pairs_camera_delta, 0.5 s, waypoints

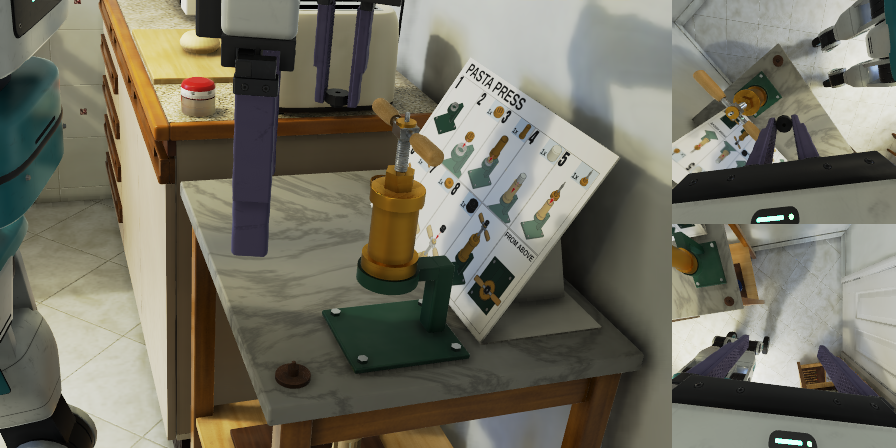R -61 -22 661, -8 89 45, 3 46 -89, 128. L 2 -159 1056, -9 89 46, -98 -17 13, 29. Base. Camera 658, 8 -89 -45

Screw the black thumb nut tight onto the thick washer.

R: position x=+0 y=+0 z=+0 rotation rx=+0.1 ry=+0.0 rz=+0.0 | L: position x=+77 y=+0 z=-52 rotation rx=+3.2 ry=-33.2 rz=-18.0 grip=-7 | base forward=+0 left=+0 turn_left=+0.0
